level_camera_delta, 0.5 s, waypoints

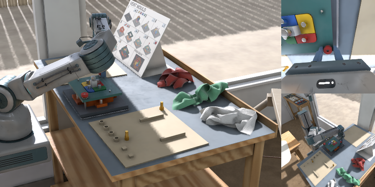R -169 737 1768, 0 100 -1, -42 1 91, 35. Base. Camera 1674, 0 43 90, 100 0 0

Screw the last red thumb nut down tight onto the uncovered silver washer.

R500500500500492500465 B500500500
